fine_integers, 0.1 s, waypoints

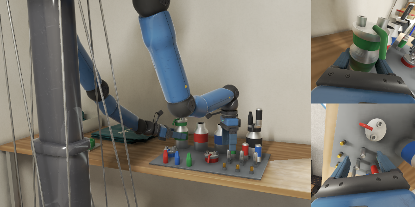R 521 -318 933, 0 0 -100, 80 60 0, 80. L 649 -29 916, 65 -71 -26, -74 -68 1, 71. Base. Camera -774 -730 1338, 85 51 -16, 51 -86 -3
52148,-31789,93264,-13987,-28103,8,8019,64933,-2878,91599,19835,-8638,15145,7077,0,0,0

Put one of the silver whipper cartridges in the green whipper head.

52148,-31789,90864,-14028,-28123,45,3187,64957,-2867,91592,19818,-8631,15160,6000,-43,-43,-7
